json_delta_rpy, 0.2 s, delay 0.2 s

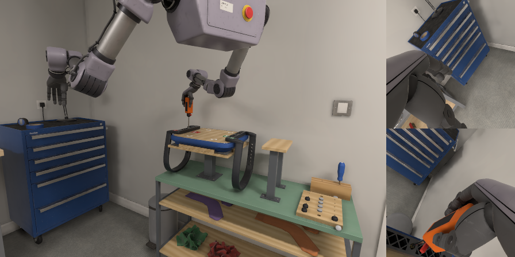R 643 -311 1176, 7 -10 -99, 97 25 4, 34, tips 23 24 124, 23 74 126, 5 71 125, -13 68 121, -32 66 109. L 592 424 1201, 0 0 -100, -100 0 0, 96, tips 15 12 123, 26 -105 124, 5 -106 125, -16 -106 122, -40 -102 103. Base. Camera -578 481 1263, 81 -56 -17, -56 -83 2

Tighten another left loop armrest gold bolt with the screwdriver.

{"right": {"position": {"x": 0.0, "y": -1.1, "z": -5.2}, "grip": 0.19}}
